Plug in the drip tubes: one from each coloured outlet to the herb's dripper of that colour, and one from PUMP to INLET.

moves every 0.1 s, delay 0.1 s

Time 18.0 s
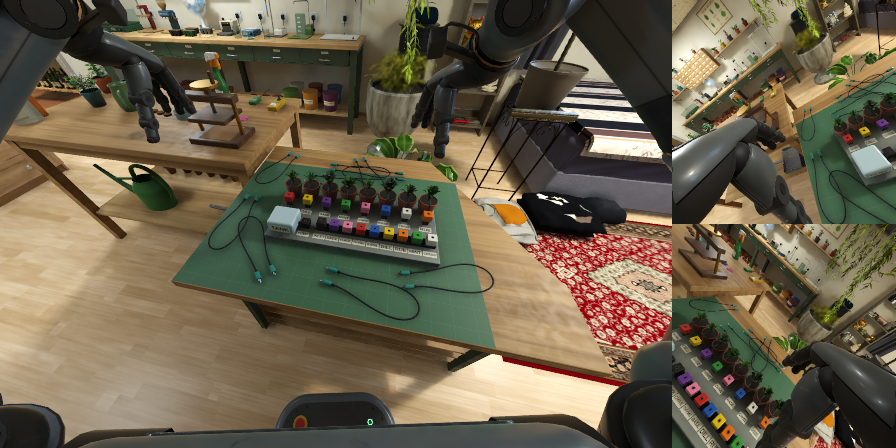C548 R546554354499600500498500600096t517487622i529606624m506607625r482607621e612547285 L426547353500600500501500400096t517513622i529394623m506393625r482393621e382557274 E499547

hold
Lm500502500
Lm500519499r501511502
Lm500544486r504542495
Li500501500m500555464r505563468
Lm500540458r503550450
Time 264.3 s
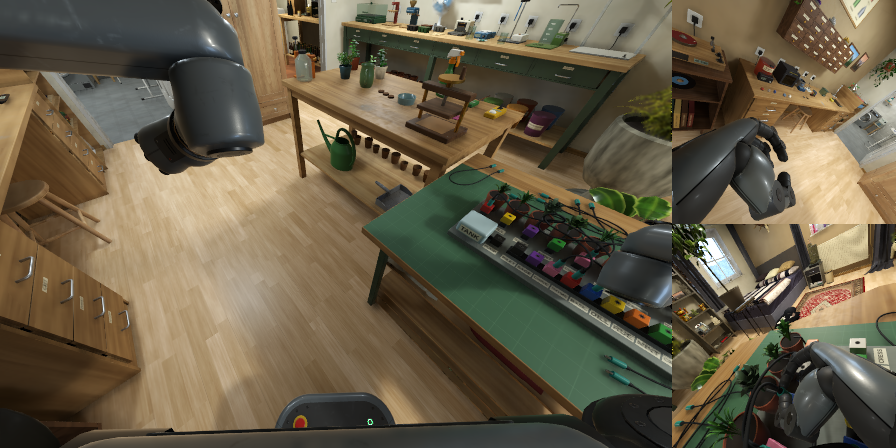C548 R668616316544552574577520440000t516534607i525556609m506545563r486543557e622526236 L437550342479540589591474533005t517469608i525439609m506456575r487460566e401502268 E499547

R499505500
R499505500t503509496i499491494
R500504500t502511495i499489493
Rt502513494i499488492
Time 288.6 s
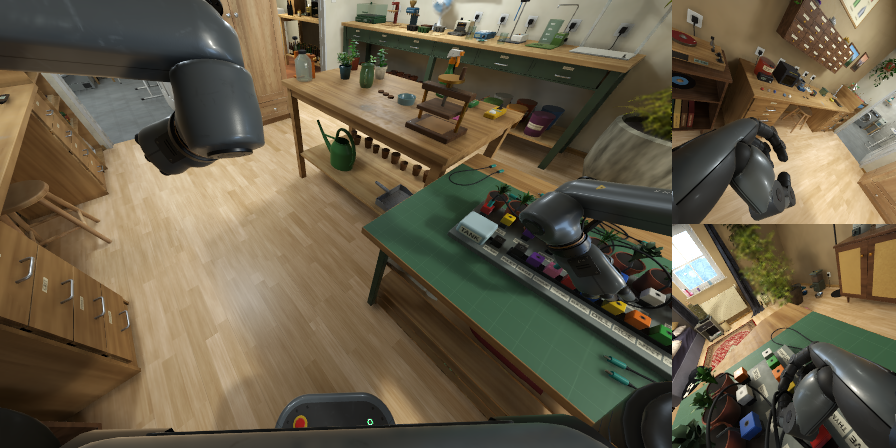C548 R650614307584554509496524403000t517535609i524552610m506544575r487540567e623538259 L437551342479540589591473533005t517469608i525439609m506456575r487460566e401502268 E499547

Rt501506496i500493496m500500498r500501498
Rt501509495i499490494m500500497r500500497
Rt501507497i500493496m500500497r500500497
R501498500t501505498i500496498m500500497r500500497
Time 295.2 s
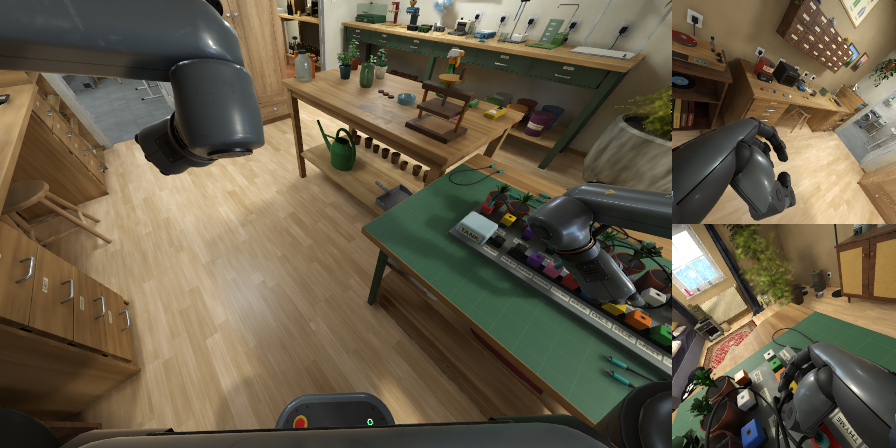C548 R653615305584554509496523403000t516542608i524550609m506544567r487540559e624537257 L437550342479540589591474533005t517469608i525439609m506456575r487460566e400502268 E499547

Rm500500497r500501498
hold
Rm500501498r500501499
hold
Rr500501499
R500498499r500501499
R500495499
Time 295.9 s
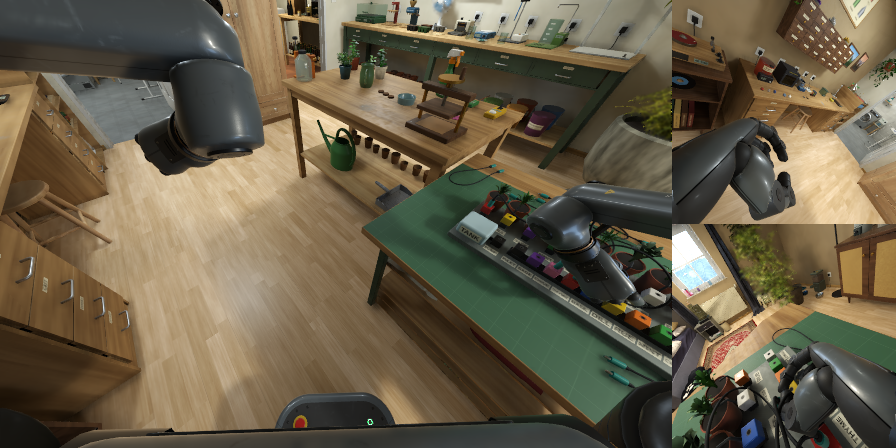C548 R653615305584554509496523403000t516542608i524550609m506545563r487542557e624537256 L437551342479540589591474533005t517469608i525439609m506456575r487460566e400502268 E499547

R500494500
R500493500
R499493500
R499493499
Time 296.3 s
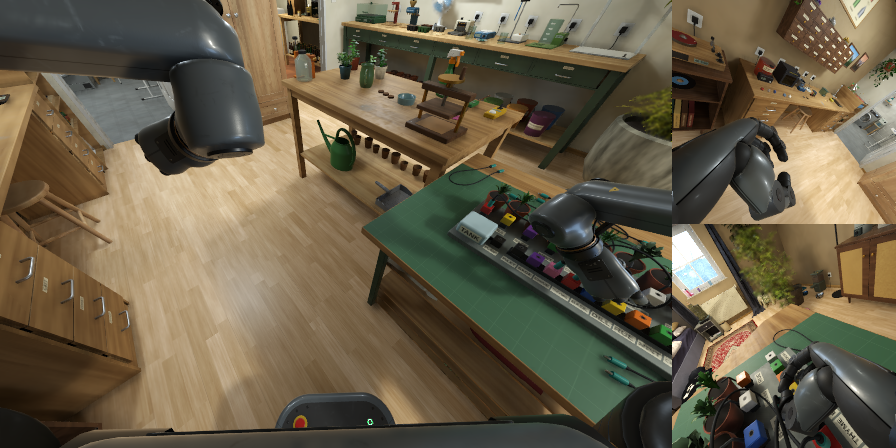C548 R653613305584554509496523403000t516542608i524550609m506545563r486543556e624537256 L437550342479540589591474533005t517469608i525439609m506456575r487460566e400502268 E499547

R499493499
R500493500
R500492500
R499492500
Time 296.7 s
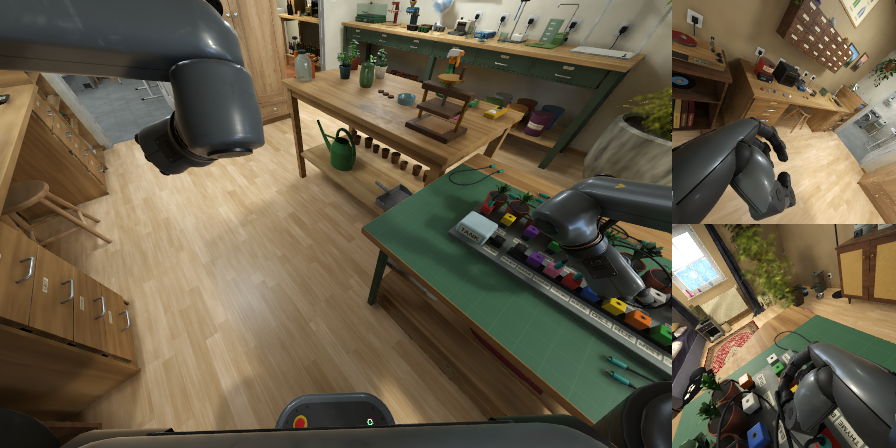C548 R653610304584553509496523403000t515542608i524550609m506545563r486543556e624536254 L437550342479540589591474533005t517469608i525439609m506456575r487460566e400502268 E499547

R499493500
R499493500
R499493499
hold
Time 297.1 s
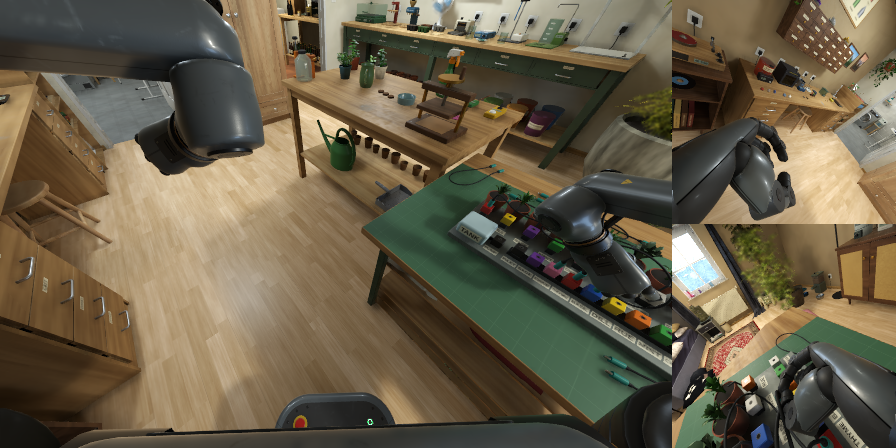C548 R653608304584553509496523403000t515542608i524550609m506545563r486543556e624535253 L437550342479540589591474533005t517469608i525439609m506456575r487460566e400502268 E499547

hold
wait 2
R499499500
R498499500
hold
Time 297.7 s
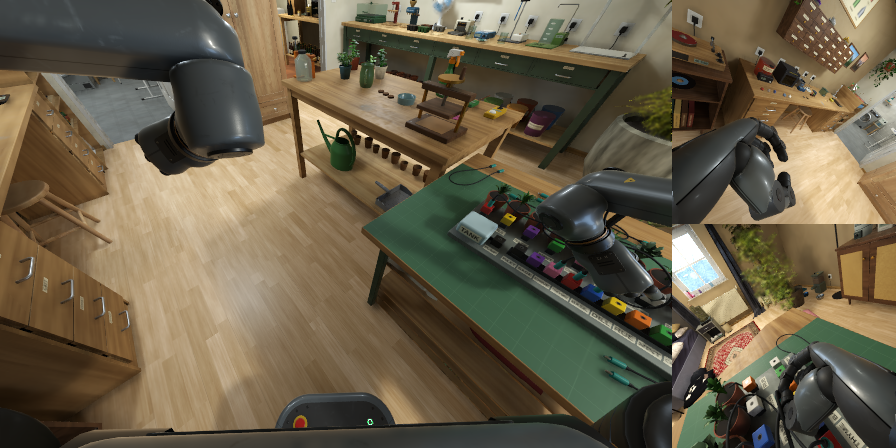C548 R653607304584553509496523403000t515542608i524550609m506545563r486543556e624535253 L437550342479540589591474533005t517469608i525439609m506456575r487460566e400502268 E499547

hold
R499498500
R498497501
R497495502
R496495502
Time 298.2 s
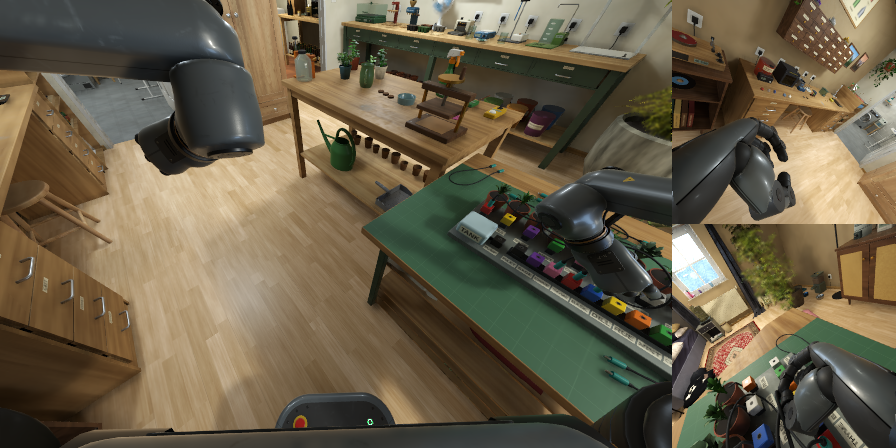C548 R652607305584553509496523403000t515542608i524550609m506545563r486543556e624535253 L437550342479540589591474533005t517469608i525439609m506456575r487460566e400502268 E499547

R495495501
R495494501
R496493502
R496494502
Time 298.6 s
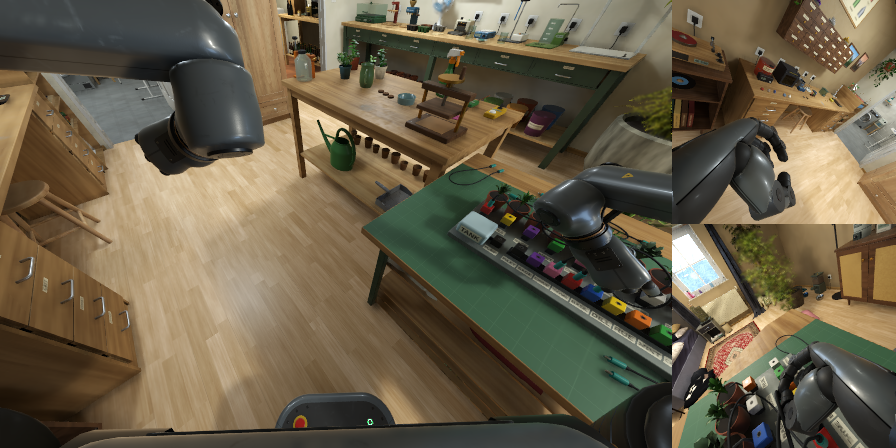C548 R651605306584553509496523403000t515542608i524550609m506545563r486543556e623535253 L437550342479540589591474533005t517469608i525439609m506456575r487460566e400502268 E499547

R495494502
R495494502
R495493502
R495493503
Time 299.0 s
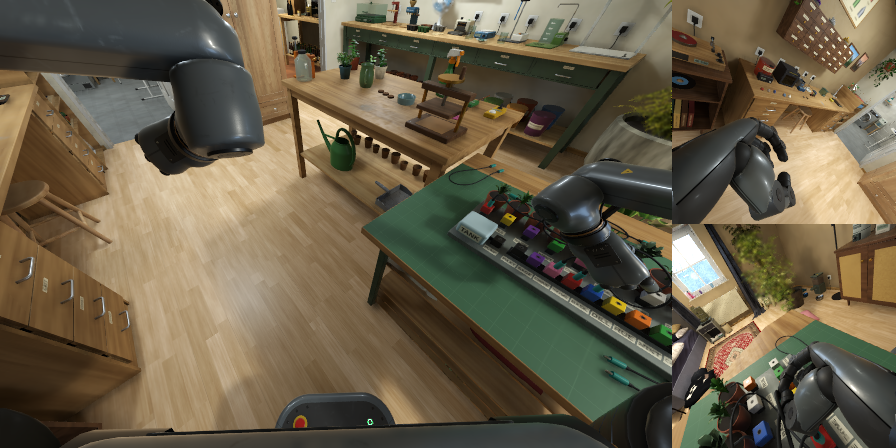C548 R649603307584553509496523403000t515542608i524550609m506545563r486543556e623535254 L437550342479540589591474533005t517469608i525439609m506456575r487460566e400502268 E499547

R495494503
R495494502
R495493502
R495493502
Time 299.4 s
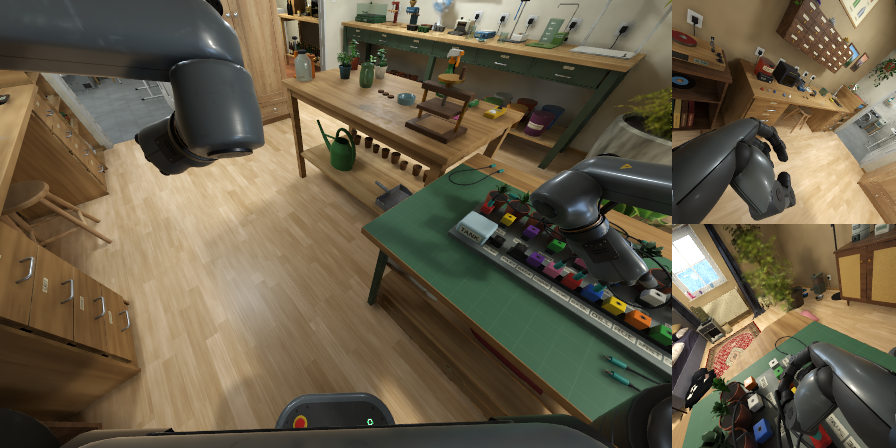C548 R648601308584553509496523403000t515542608i524550609m506545563r486543556e623535254 L437550342479540589591474533005t517469608i525439609m506456575r487460566e400502268 E499547

R495494502
R495494502
R495494502
R494494502
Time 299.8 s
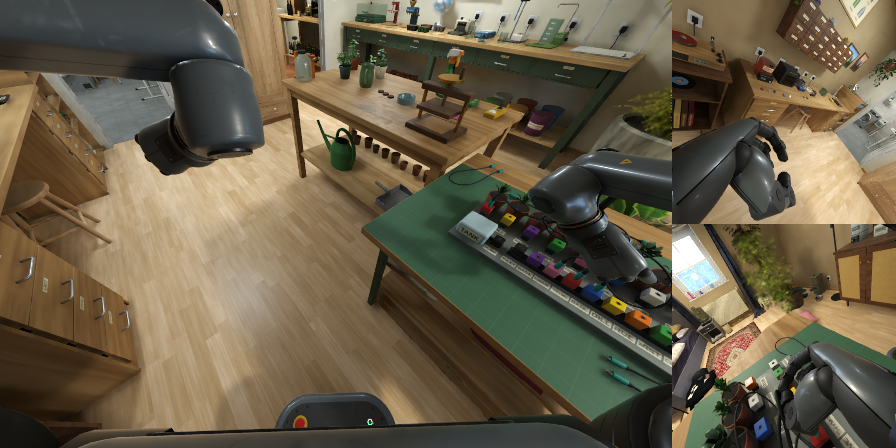C548 R647600309584553509496523403000t515542608i524550609m506545563r486543556e623535255 L437550342479540589591474533005t517469608i525439609m506456575r487460566e400502268 E499547

R494494502
R496495502
hold
hold
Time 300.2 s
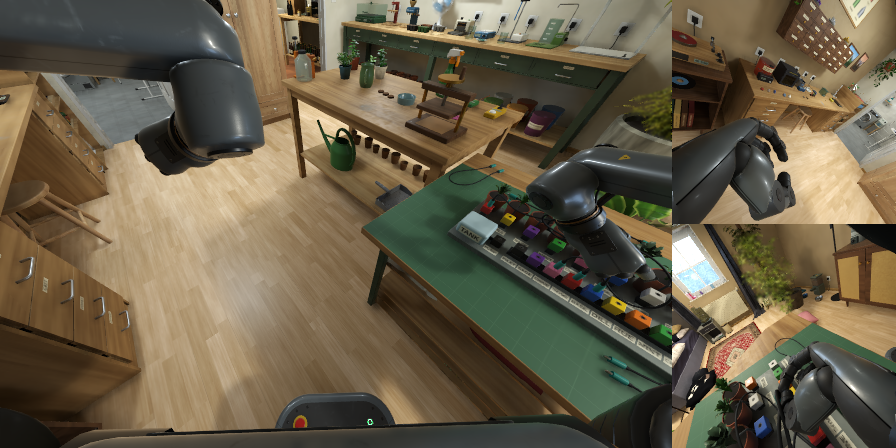C548 R646599310584553509496523403000t515542608i524550609m506545563r486543556e623535255 L437550342479540589591474533005t517469608i525439609m506456575r487460566e400502268 E499547

hold
R497497500
R496495501
R495493501
R495493501
R495493501
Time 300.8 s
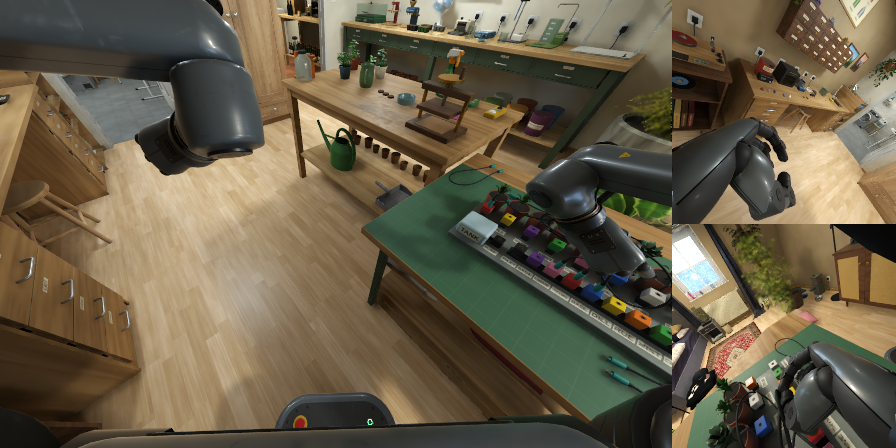C548 R645597310584553509496523403000t515542608i524550609m506545563r486543556e623534255 L437550342479540589591474533005t517469608i525439609m506456575r487460566e400502268 E499547

R494494502
R494494502e498495503
R495495502e497493504
R496494502
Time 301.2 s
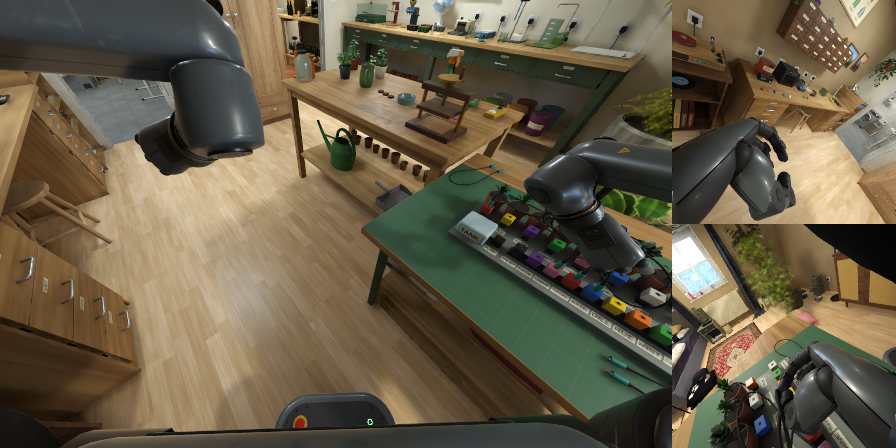C548 R643596311584554509496523403000t515542608i524550609m506545563r486543556e622533257 L437550342479540589591474533005t517469608i525439609m506456575r487460566e400502268 E499547

R495493501
R495493501
R495493502
R495493502
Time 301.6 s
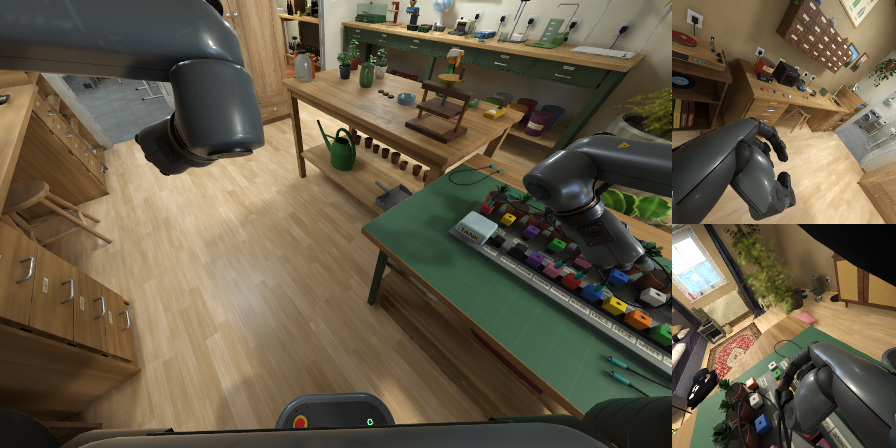C548 R642594312584554509496523403000t515542608i524550609m506545563r486543556e622532257 L437550342479540589591474533005t517469608i525439609m506456575r487460566e400502268 E499547

R494493501
R494493501
R494493502
R494493502
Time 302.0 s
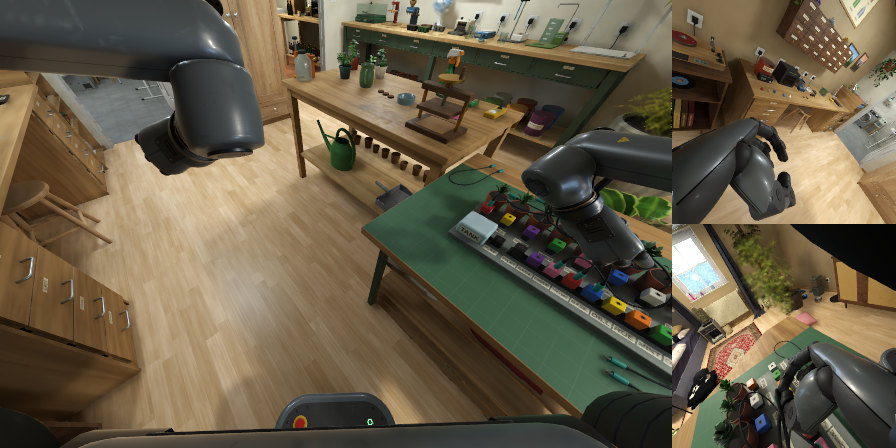C548 R640592312584553509496523403000t515542608i524550609m506545563r486543556e621530258 L437550342479540589591474533005t517469608i525439609m506456575r487460566e400502268 E499547

R494493502
R494493501
R494493501
R493493501
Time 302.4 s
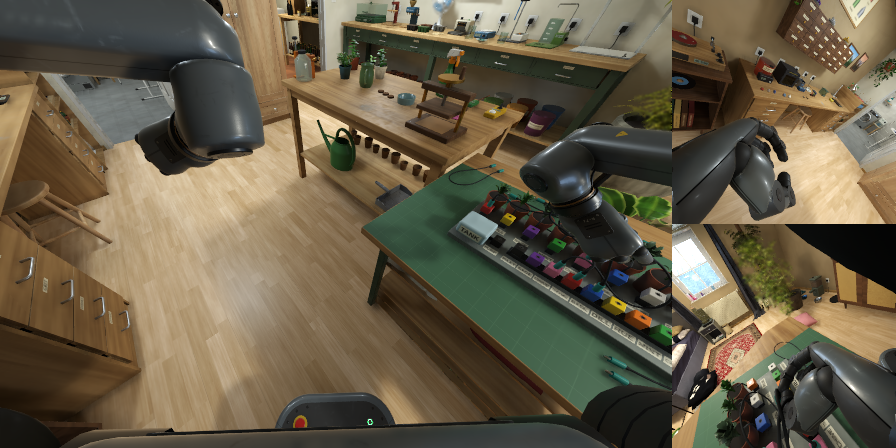C548 R639590313584553509496523403000t515543608i524550609m506545563r486543556e620528259 L437550342479540589591474533005t517469608i525439609m506456575r487460566e400502268 E499547

R493493501
R493493502
R492493502
R492493501
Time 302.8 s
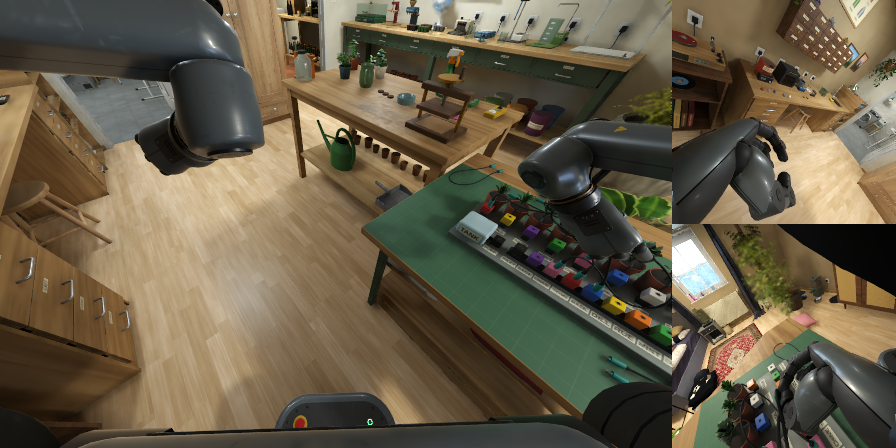C548 R637589313584553509496523403000t515543608i524550609m506545563r486543556e619526260 L437550342479540589591474533005t517469608i525439609m506456575r487460566e400502268 E499547

R492492501
R492492501
R499499499500500500500i499493496
hold
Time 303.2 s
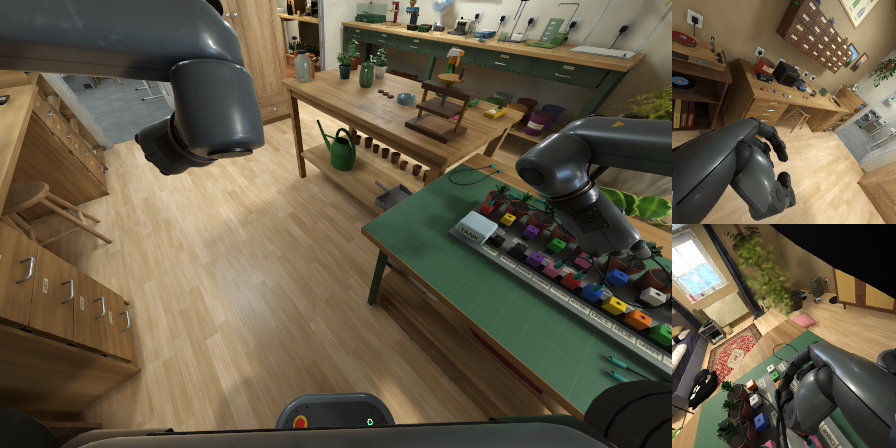C548 R636587314584553509496523403000t515543608i524550609m506545563r486543556e618525260 L437550342479540589591474533005t517469608i525439609m506456575r487460566e400502268 E499547

hold
hold
hold
hold
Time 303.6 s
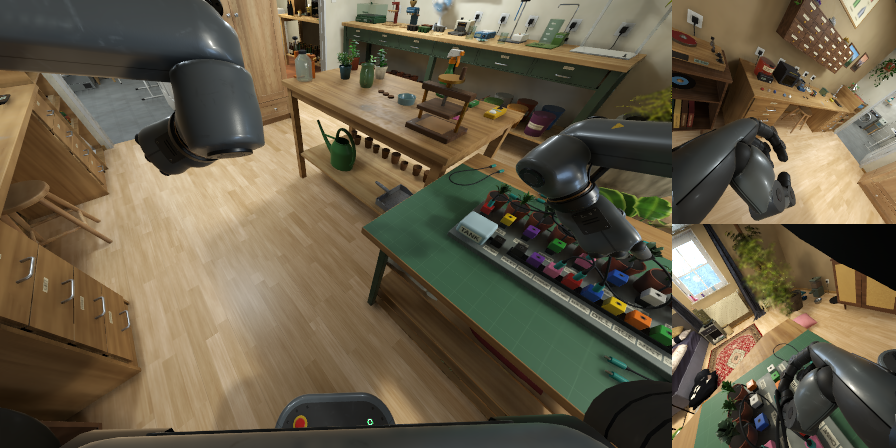C548 R637588313584553509496523403000t515543608i524550609m506545563r486543556e618525260 L437550342479540589591474533005t517469608i525439609m506456575r487460566e400502268 E499547

hold
hold
hold
hold
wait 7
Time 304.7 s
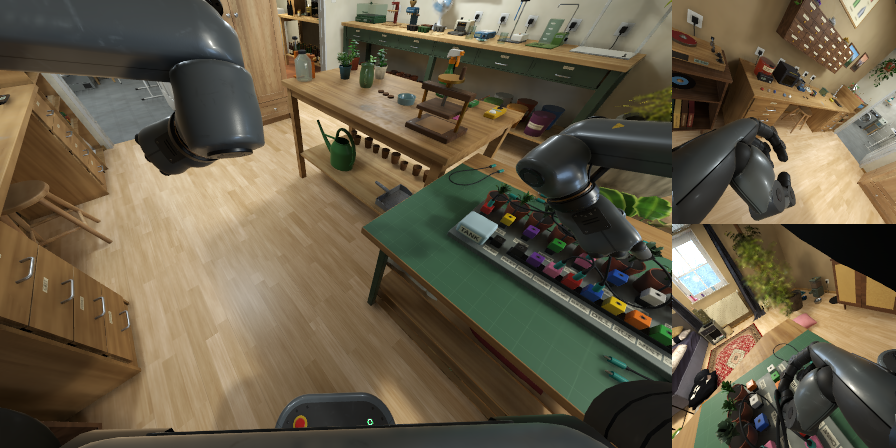C548 R637588313584553509496523403000t515543608i524550609m506545563r486543556e619525260 L437550342479540589591474533005t517469608i525439609m506456575r487460566e400502268 E499547

hold
hold
hold
hold
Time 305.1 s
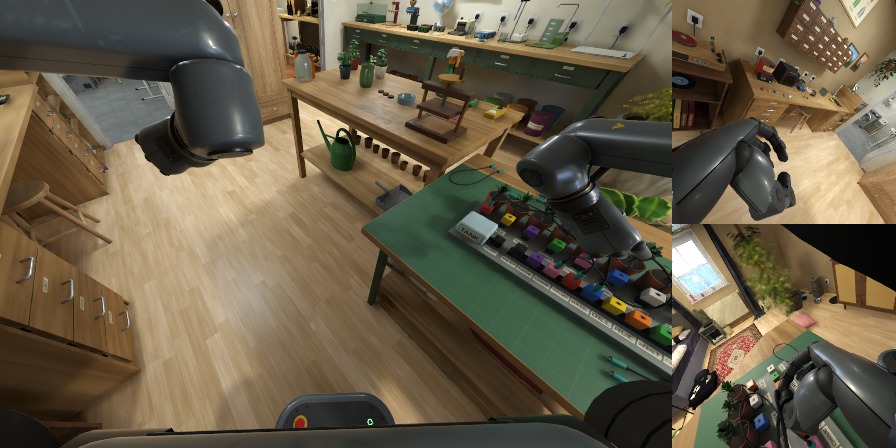C548 R637588313584553509496523403000t515543608i524550609m506545563r486543556e618525260 L437550342479540589591474533005t517469608i525439609m506456575r487460566e400502268 E499547

hold
hold
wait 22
R498498501
R496497501
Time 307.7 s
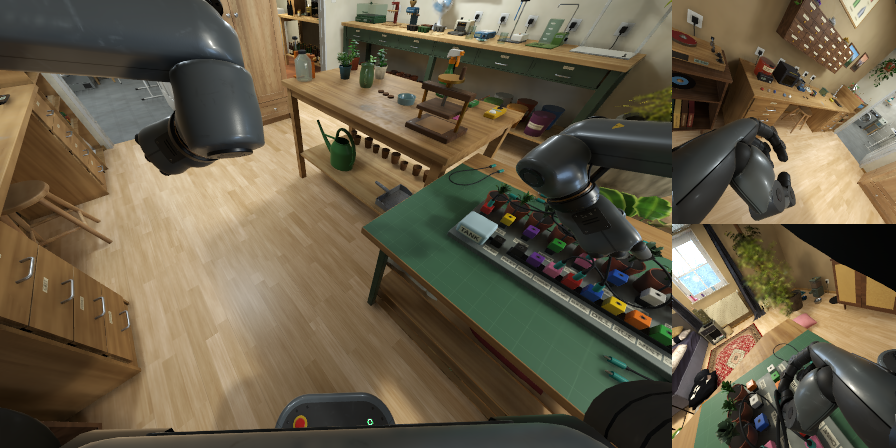C548 R637588313584553509496523403000t515543608i524550609m506545563r486543556e618525260 L437550342479540589591474533005t517469608i525439609m506456575r487460566e400502268 E499547

R494496500
R493495500
R492494500
R491493500
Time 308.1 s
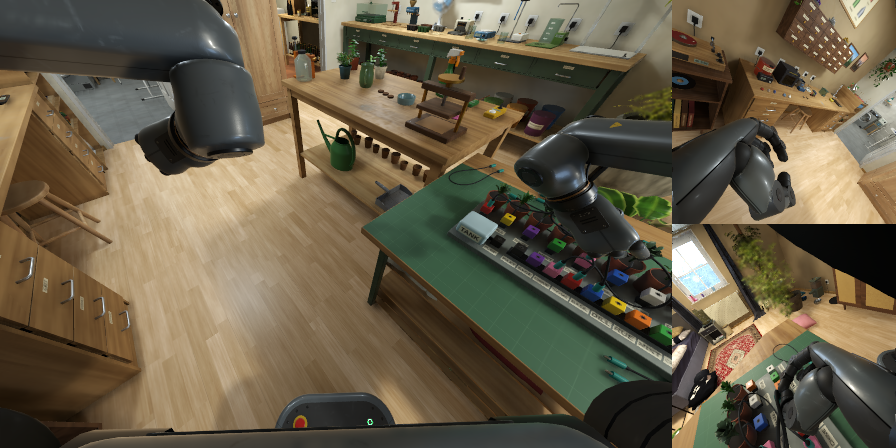C548 R635587314584553509496523403000t515543608i524550609m506545563r486543556e618524261 L437550342479540589591474533005t517469608i525439609m506456575r487460566e400502268 E499547

R491493500t503507496
R498499500500500500500
R500499500
Ri499492495
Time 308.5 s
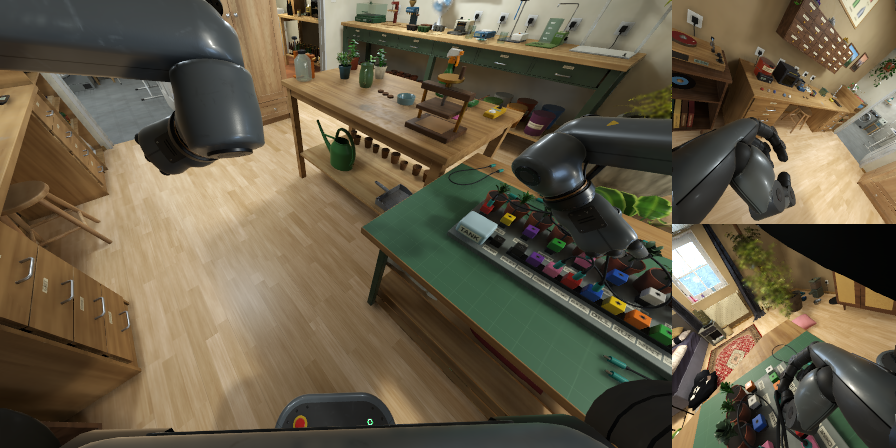C548 R635588313584553509496523403000t515543608i524550609m506545563r486543556e617524261 L437550342479540589591474533005t517469608i525439609m506456575r487460566e400502268 E499547

R498497500
hold
hold
hold
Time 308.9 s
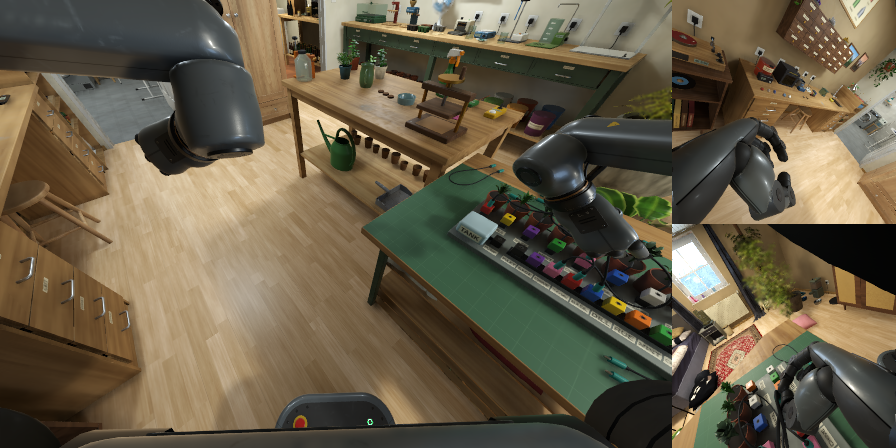C548 R635587313584553509496523403000t515543608i524550609m506545563r486543556e618524261 L437550342479540589591474533005t517469608i525439609m506456575r487460566e400502268 E499547

hold
hold
hold
hold
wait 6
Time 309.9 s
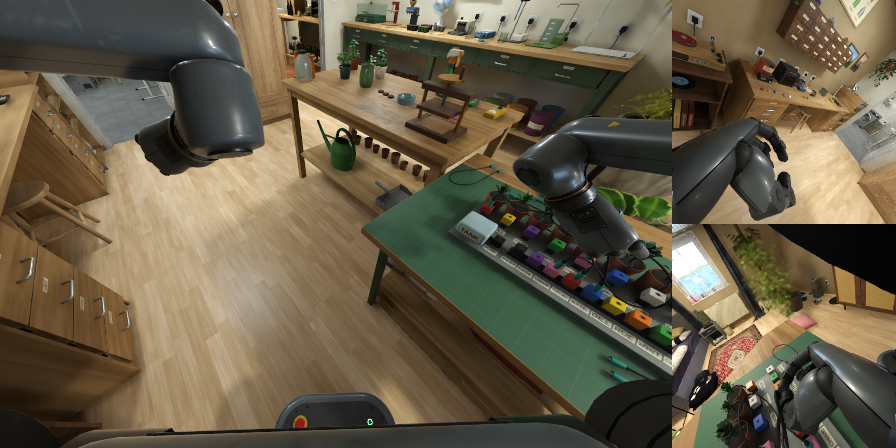C548 R635587313584553509496523403000t515543608i524550609m506545563r486543556e618524261 L437550342479540589591474533005t517469608i525439609m506456575r487460566e400502268 E499547

hold
hold
hold
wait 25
R495498499501496503500
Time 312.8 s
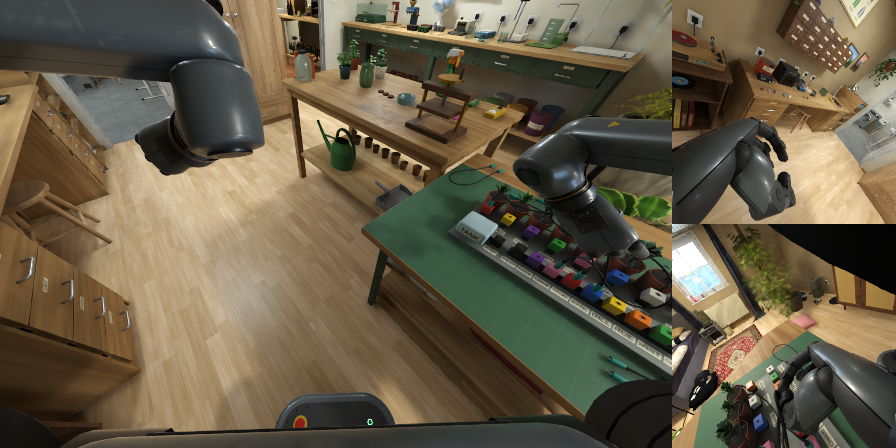C548 R635587313584553509496523403000t515543608i524550609m506545563r486543556e618524261 L437550342479540589591474533005t517469608i525439609m506456575r487460566e400502268 E499547

R492500497500491505500
R490501494499487507500e511513477
R489502492499484508500
R489502491498483508500
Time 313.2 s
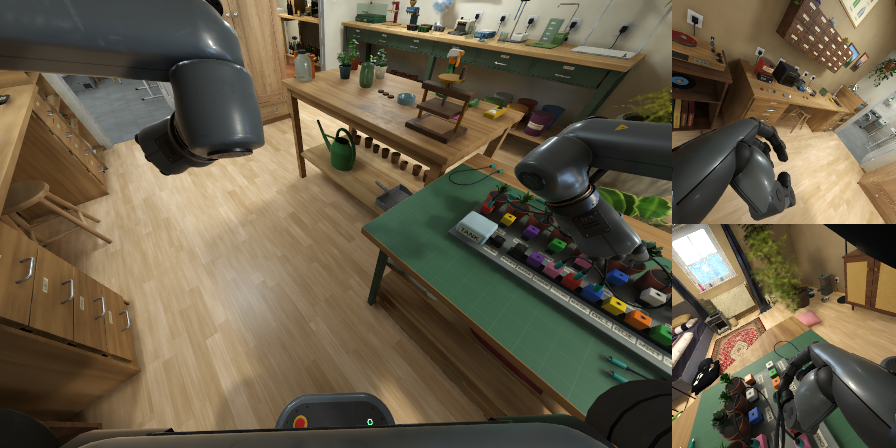C548 R633589312578560520509522403000t515543608i524550609m506545563r486543556e621528252 L437550342479540589591474533005t517469608i525439609m506456575r487460566e400502268 E499547

R488503492497483508500
R488504492497483508500
R488505492497483508500
R488506492496483507500e503509474
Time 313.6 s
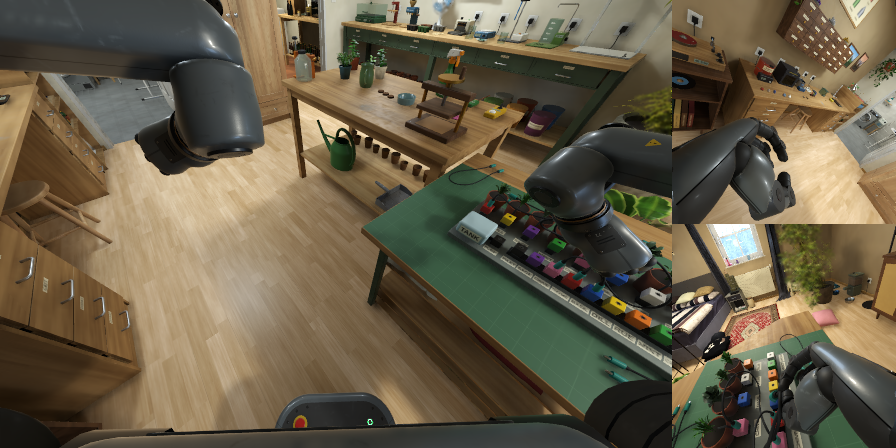C548 R628592309563569536530520407000t515543608i524550609m506545563r486543556e624534241 L437550342479540589591474533005t517469608i525439609m506456575r487460566e400502268 E499547

R488507492495483507500e501507477
R489509492494482507500e500508476
R489509492494482506500
R490510491494483506500
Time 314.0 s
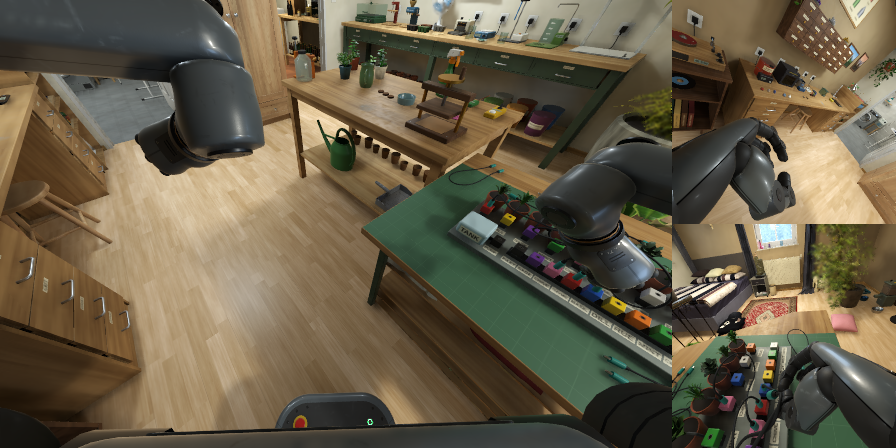C548 R624597307545577544551518416000t516543608i524550609m506545563r486543556e624537231 L437551342479540589591474533005t517469608i525439609m506456575r487460566e400502268 E499547

R491512492494483506500
R491513492493482505500
R492514492493483505500
R493512493494486504500
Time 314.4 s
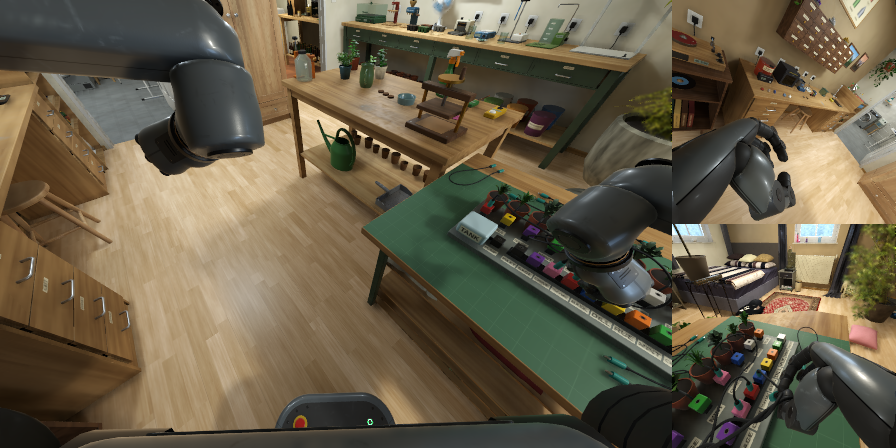C548 R621603304528584546570515430000t516543608i524550609m506545563r486543556e623540222 L437551342479540589591474533005t517469608i525439609m506456575r487460566e400502268 E499547

R494509494495489503500
R496505496497493502500
hold
R497499499
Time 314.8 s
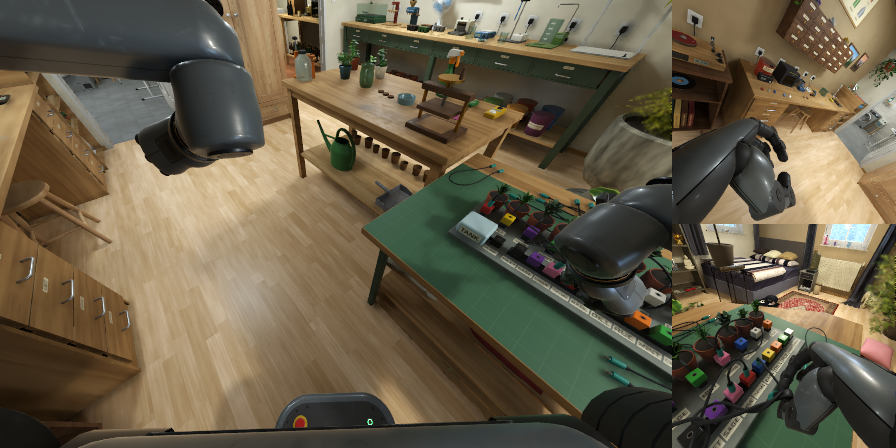C548 R620606302519588544578514439000t516543608i524550609m506545563r486543556e622540219 L437551342479540589591474533005t517469608i525439609m506456575r487460566e400502268 E499547

hold
hold
hold
hold
